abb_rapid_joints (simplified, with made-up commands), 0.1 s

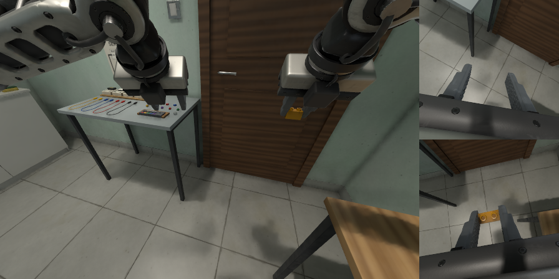R joints 130 40 -97 116 -89 90 82, 442 -143 1006, 57 -8 -82, -14 -99 0, 31. L joints 111 40 -76 120 -103 104 83, 443 144 1007, 63 9 -77, 14 -99 0, 56. Torso joints 241. Base. Camera 128 10 1132, 82 9 -57, 11 -99 0
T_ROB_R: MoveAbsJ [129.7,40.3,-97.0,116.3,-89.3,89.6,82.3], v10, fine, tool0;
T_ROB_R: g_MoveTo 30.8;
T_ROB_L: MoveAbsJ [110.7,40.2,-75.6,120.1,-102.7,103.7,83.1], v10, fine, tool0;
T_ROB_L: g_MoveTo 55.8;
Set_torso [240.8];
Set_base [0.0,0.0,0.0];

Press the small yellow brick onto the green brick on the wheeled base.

T_ROB_R: MoveAbsJ [129.7,40.3,-97.0,116.3,-89.3,89.5,82.3], v20, fine, tool0;
T_ROB_R: g_MoveTo 20.5;
Set_base [0.2,0.0,-0.2];
